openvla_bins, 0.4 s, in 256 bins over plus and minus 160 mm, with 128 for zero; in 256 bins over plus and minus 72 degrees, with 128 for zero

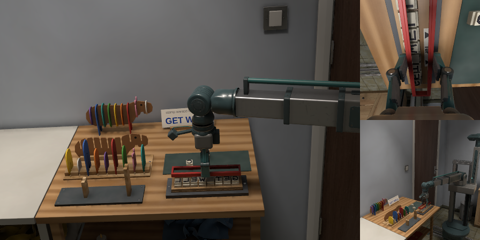R 78 147 1525, 7 89 45, 5 -46 89, 43. Camera 891, -7 -89 -45

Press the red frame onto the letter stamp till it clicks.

129 137 128 128 128 128 91
